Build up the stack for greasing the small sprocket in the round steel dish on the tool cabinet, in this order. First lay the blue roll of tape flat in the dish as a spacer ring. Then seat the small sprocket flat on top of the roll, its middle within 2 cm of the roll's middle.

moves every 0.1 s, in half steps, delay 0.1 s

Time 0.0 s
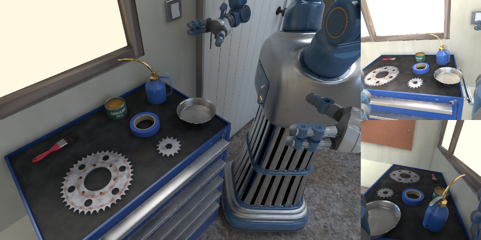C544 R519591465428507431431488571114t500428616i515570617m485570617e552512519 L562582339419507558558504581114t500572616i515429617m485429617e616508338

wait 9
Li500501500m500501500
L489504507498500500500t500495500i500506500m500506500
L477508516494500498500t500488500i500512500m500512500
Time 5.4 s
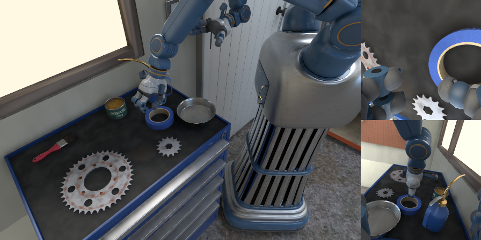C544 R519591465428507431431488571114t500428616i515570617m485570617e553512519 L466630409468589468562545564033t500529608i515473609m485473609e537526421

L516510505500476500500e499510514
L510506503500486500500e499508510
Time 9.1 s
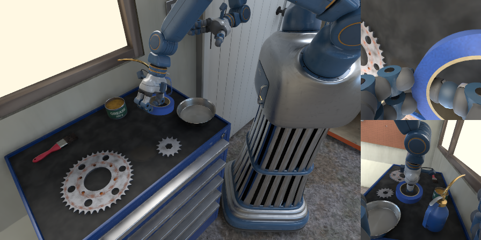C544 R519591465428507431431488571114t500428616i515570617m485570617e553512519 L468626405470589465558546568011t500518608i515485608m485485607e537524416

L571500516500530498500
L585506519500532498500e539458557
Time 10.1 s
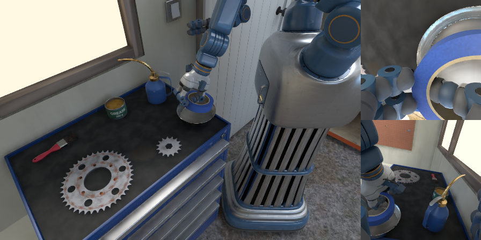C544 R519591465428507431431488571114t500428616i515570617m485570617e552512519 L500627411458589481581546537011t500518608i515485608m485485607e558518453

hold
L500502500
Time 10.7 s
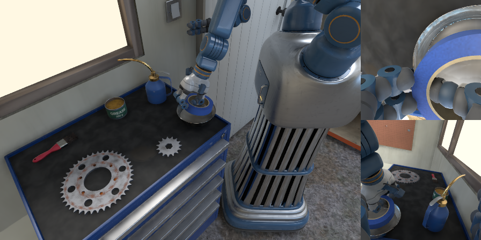C544 R519591465428507431431488571114t500428616i515570617m485570617e553512519 L500632411458589481581546536010t500518608i515485608m485485607e557522455

L500534500e487534507
L500524498e488520499
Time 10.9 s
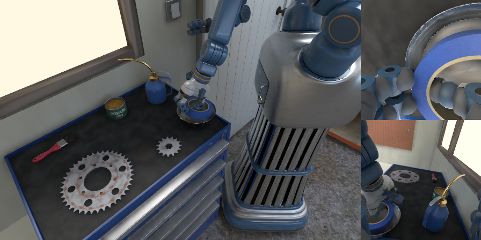C544 R519591465428507431431488571114t500428616i515570617m485570617e553512519 L500636411458589481581546536010t500518608i515485608m485485607e556527458

L498518498i499509495m501508496e492518501
L498518500e494520503
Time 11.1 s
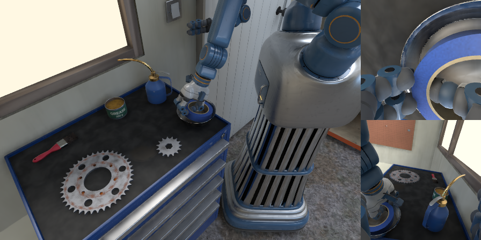C544 R519591465428507431431488571114t500428616i515570617m485570617e552511519 L500639411458589481581546536011t500518608i515485608m485485608e555530458

L498518500e492518499
L498516498e494518502
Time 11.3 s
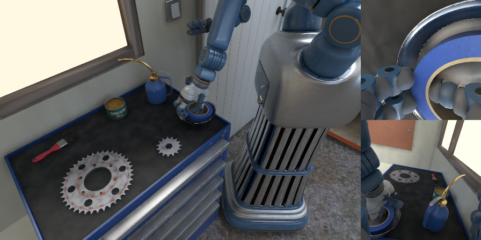C544 R519591465428507431431488571114t500428616i515570617m485570617e552512519 L499641411458589481581546536011t500518607i515485609m485485609e554532458

L498512498i499510493m501510493e496514502
Le500510504
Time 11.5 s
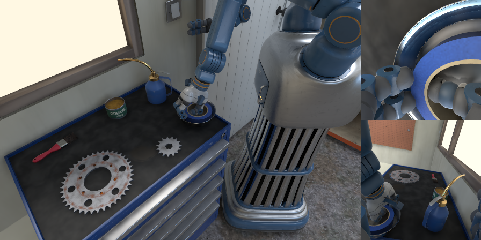C544 R519591465428507431431488571114t500428616i515570617m485570617e552512519 L499642411459589481581545536012t500518607i515484609m485484610e553534458

hold
hold
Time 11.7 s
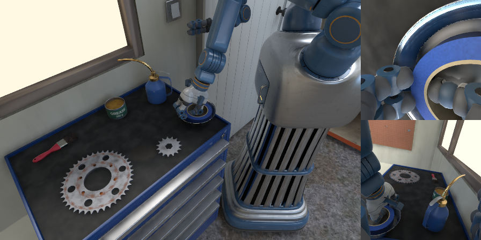C544 R519591465428507431431488571114t500428616i515570617m485570617e552512519 L499642411459589481581545536012t500518607i515484609m485484609e553534458

L502500500t500488490i499509494m500509494
L504500502t500496497i500503498m500503498
L506498502500500500500t500501500i500499500m500499500
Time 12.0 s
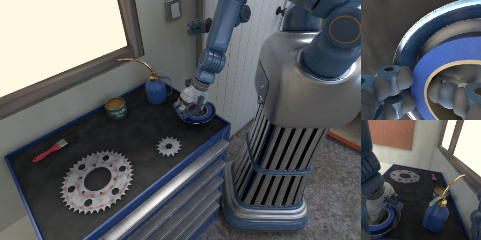C544 R519591465428507431431488571114t500428616i515570617m485570617e552512519 L499642411459589481581545536012t500518607i515484609m485484609e553534458

L506498502t500502500i500499500m500499500
L506496502t500502500i500498500m500498500
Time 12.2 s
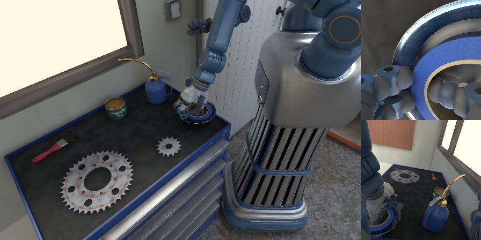C544 R519591465428507431431488571114t500428616i515570617m485570617e552512519 L500642411459589481581545536013t500519608i516483610m485483610e554534459

L504492500t500502499i500498499m500498499
L502484500t500504500i500496499m500496499
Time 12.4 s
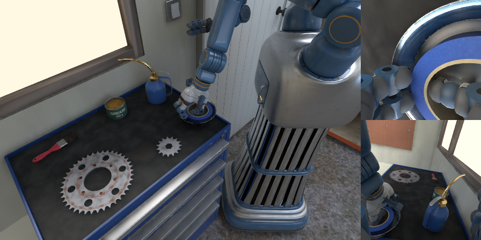C544 R519591465428507431431488571114t500428616i515570617m485570617e552512519 L500642411459589481581545536016t500520608i516482610m485482610e554534459

L500472500t500503500
L498456496502500498500
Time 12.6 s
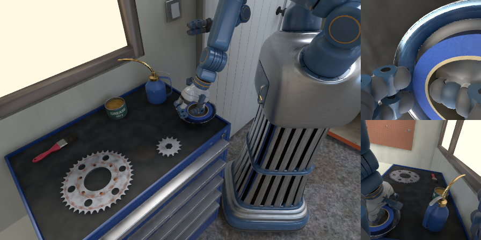C544 R519591465428507431431488571114t500428616i515570617m485570617e552512519 L500641411459589481581545536018t500521607i516481609m485481609e555532459

L495448492502498496500t500502500i500497500m500497500
L491460483505496492500t500506500i500494500m500494500
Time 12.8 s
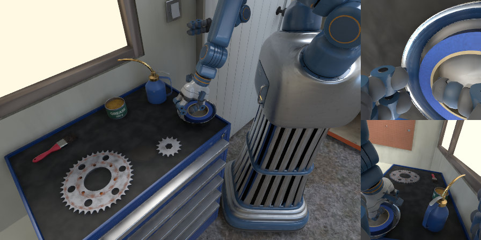C544 R519591465428507431431488571114t500428616i515570617m485570617e552512519 L500636411459589482582545537022t500523608i516479609m485478609e555527456

L488478477507494489500
L488490473507492489500e460438352
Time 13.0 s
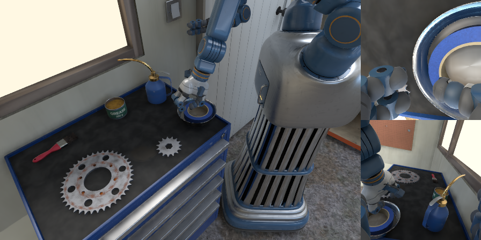C544 R519591465428507431431488571114t500428616i515570617m485570617e552512519 L499632410462591483582542538025t500525608i516477609m485477609e553519449

L484490473507494491500e464446308
L477488466507494491500e471470291
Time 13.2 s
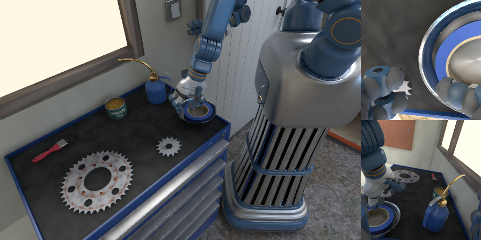C544 R519591465428507431431488571114t500428616i515570617m485570617e552512519 L498631407466593484583537542032t500528608i516474609m485474609e549512433

L469486457507492491500e483498322
L475496458507492487500e491518371
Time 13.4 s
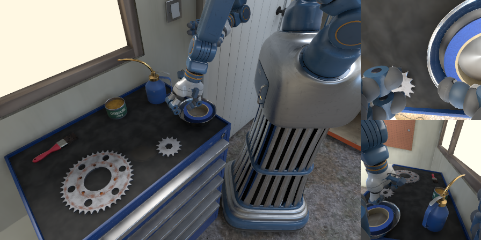C544 R519591465428507431431488571114t500428616i515570617m485570617e553512519 L495629403470594485583534545033t500529608i516473609m485473609e546508411

L475504458509492485500e493530393
L466506445514490481500e493550385
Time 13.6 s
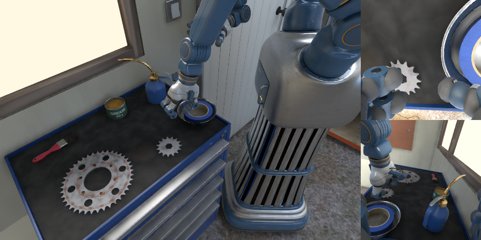C544 R519591465428507431431488571114t500428616i515570617m485570617e552512519 L492628398475596487583528548034t500529608i516473609m485473609e545510396

L458506428516486477500e495564385
L455508418516484475500e491576409
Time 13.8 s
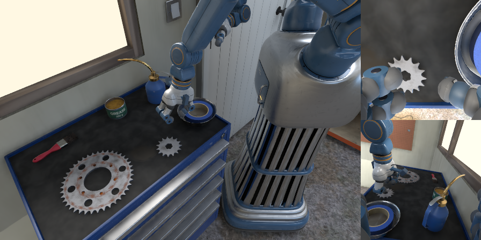C544 R519591465428507431431488571114t500428616i515570617m485570617e553512519 L488629393482598490583520552034t500529608i516473609m485473609e544515384

L454510422516486475500e485584437
L461524437516488477500
